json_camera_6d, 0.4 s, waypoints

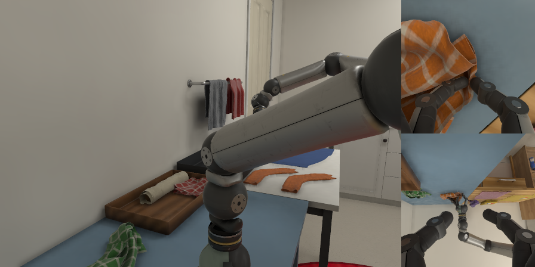R 227 30 1068, -15 72 -68, 98 3 -18, 40, tips 0 -30 145, 23 102 129, 0 28 147, -23 102 129. L 44 337 523, 1 98 18, 100 -2 3, 1, tips 0 12 145, 23 -102 129, 0 -8 147, -23 -101 130. Camera 448, 0 -98 -19
{"right": {"position": [0.227, 0.030, 1.068], "rotation": [0.116, 0.691, 0.714, 0.982, 0.026, -0.185], "gripper": 0.040, "thumb": [0.000, -0.030, 0.145], "index": [0.023, 0.102, 0.129], "middle": [0.000, 0.028, 0.147], "ring": [-0.023, 0.102, 0.129]}, "left": {"position": [0.044, 0.337, 0.523], "rotation": [-0.036, -0.182, 0.983, 0.999, -0.017, 0.033], "gripper": 0.001, "thumb": [0.000, 0.012, 0.145], "index": [0.023, -0.102, 0.129], "middle": [0.000, -0.008, 0.147], "ring": [-0.023, -0.101, 0.130]}}

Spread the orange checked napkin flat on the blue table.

{"right": {"position": [0.227, 0.030, 1.068], "rotation": [0.116, 0.690, 0.714, 0.982, 0.026, -0.185], "gripper": 0.040, "thumb": [0.000, -0.030, 0.145], "index": [0.023, 0.102, 0.129], "middle": [0.000, 0.028, 0.147], "ring": [-0.023, 0.102, 0.130]}, "left": {"position": [0.044, 0.340, 0.522], "rotation": [-0.036, -0.181, 0.983, 0.999, -0.014, 0.034], "gripper": 0.000, "thumb": [0.000, 0.003, 0.143], "index": [0.023, -0.099, 0.132], "middle": [0.000, 0.004, 0.143], "ring": [-0.023, -0.100, 0.131]}}
